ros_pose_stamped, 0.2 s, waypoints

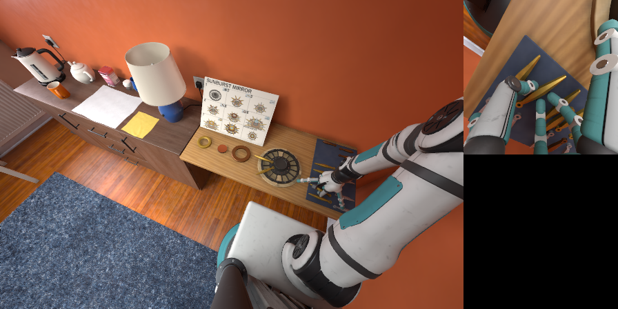R 432 -98 21, 0 0 -100, 98 -22 0, 25, tips 0 -21 146, 112 -36 129, 12 16 147, -12 16 147, -112 -36 129. Base. Camera 3 213 830, 46 20 -87, 40 -91 0
pose: {position: {x: 0.4315, y: -0.0983, z: 0.0210}, orientation: {x: 0.780, y: 0.626, z: 0.002, w: 0.001}}
gripper: {position: 0.0247}
thumb: {thumb_x: 0.0000, thumb_y: -0.0208, thumb_z: 0.1463}
index: {index_x: 0.1123, index_y: -0.0365, index_z: 0.1294}
middle: {middle_x: 0.0119, middle_y: 0.0163, middle_z: 0.1469}
ring: {ring_x: -0.0119, ring_y: 0.0162, ring_z: 0.1469}
little: {little_x: -0.1125, little_y: -0.0364, little_z: 0.1295}
base: {forward: 0.0000, left: 0.0000, turn_left: 0.000}

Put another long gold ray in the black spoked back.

pose: {position: {x: 0.4310, y: -0.0981, z: 0.0204}, orientation: {x: 0.780, y: 0.626, z: 0.001, w: 0.000}}
gripper: {position: 0.0148}
thumb: {thumb_x: 0.0000, thumb_y: -0.0163, thumb_z: 0.1469}
index: {index_x: 0.1124, index_y: -0.0365, index_z: 0.1293}
middle: {middle_x: 0.0089, middle_y: 0.0113, middle_z: 0.1469}
ring: {ring_x: -0.0084, ring_y: 0.0111, ring_z: 0.1470}
little: {little_x: -0.1120, little_y: -0.0364, little_z: 0.1296}
base: {forward: -0.0001, left: 0.0001, turn_left: 0.000}
